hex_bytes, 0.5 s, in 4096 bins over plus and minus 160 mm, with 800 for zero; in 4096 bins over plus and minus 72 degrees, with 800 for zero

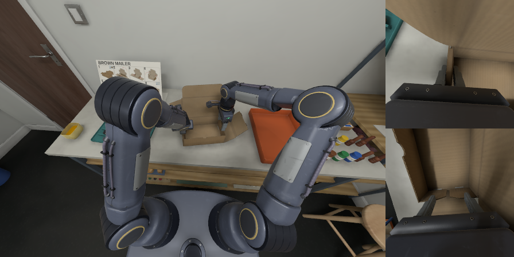R 164 564 472, 0 100 0, -10 0 99, 72. L -59 610 473, -4 87 50, 99 -1 11, 16. Base. Camera 649, 0 79 61, 100 0 0

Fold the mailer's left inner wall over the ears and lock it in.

8008008008008008005877EF7FA8247FE80C7FBF18800800800
